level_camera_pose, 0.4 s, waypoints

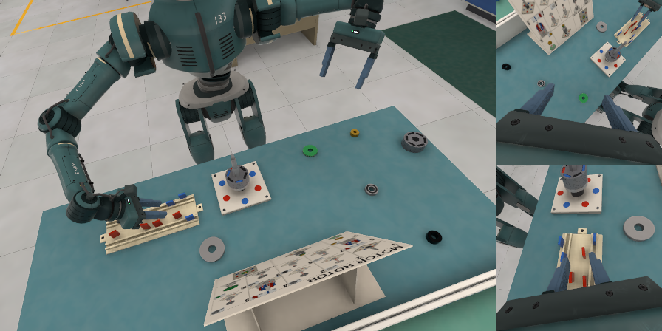R -346 686 384, 54 77 35, 54 0 -84, 36. L 194 433 599, -32 86 -40, -77 0 64, 90. Base. Camera 1591, -9 79 61, 99 11 0
R413671346554577535554500416036 L549608400468586460423500564090 B500500500

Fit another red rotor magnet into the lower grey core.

R406676342558576528543500410036
